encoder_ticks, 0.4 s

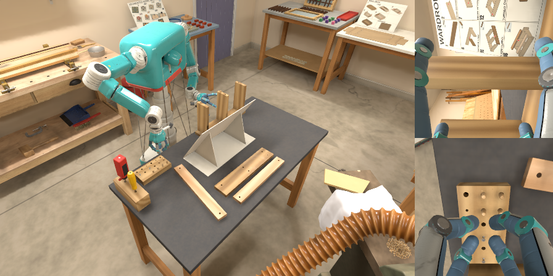R joints 45 105 -78 112 -86 53 -95, 303 -540 122, 0 1 -100, 38 -92 -1, 20, tips 0 -16 123, 17 0 123, 0 17 123, -17 0 124. L joints 14 12 -68 97 -74 -51 135, 405 -31 112, 94 -35 1, -24 -67 -71, 126, tips 0 73 123, 72 0 123, 0 -73 123, -72 0 123. Torso joints 496. Base. Camera 886 -1359 1033, -28 71 -65, 93 37 1
2563,3240,1163,3317,1073,2652,963,20,0,-16,123,17,0,123,0,17,123,-17,0,124,2206,2182,1274,3157,1206,1463,3579,126,0,73,123,72,0,123,0,-73,123,-72,0,123,496,0,0,2048

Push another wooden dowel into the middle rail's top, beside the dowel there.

2546,3241,1153,3295,1081,2630,931,20,0,-16,123,17,0,123,0,16,123,-18,0,123,2206,2182,1274,3157,1205,1463,3580,126,0,73,124,73,0,124,0,-73,123,-73,0,124,496,0,0,2048
